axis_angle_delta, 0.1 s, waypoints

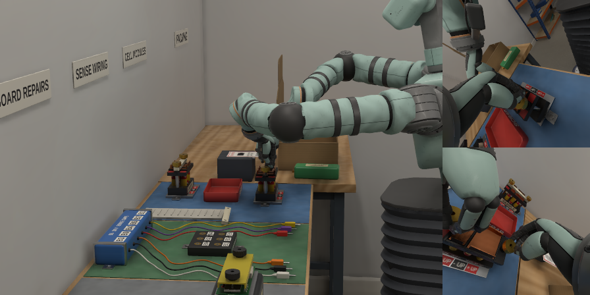R 547 -18 103, 1 1 -100, 100 -1 1, 0, tips 4 41 100, 21 52 106, 5 49 105. L 514 83 103, 0 0 -100, 10 100 0, 0, tips 25 -45 98, 20 -49 105, 5 -49 104. Base. Camera -158 1972 588, 39 -90 -21, -92 -39 -2

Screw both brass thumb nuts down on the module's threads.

right position: -0.1 0.2 0.0; rotation: -0.50 0.80 0.34 0.1; gripper: 0.0; thumb: 0.9 -0.2 0.2; index: -0.2 -0.6 -0.2; middle: 0.0 -0.2 -0.1
left position: 0.1 0.3 0.0; rotation: 0.23 0.27 0.93 0.6; gripper: 0.1; thumb: -1.2 1.0 0.5; index: 0.0 0.2 0.0; middle: 0.0 0.1 0.0
base: 0.0 0.0 0.0
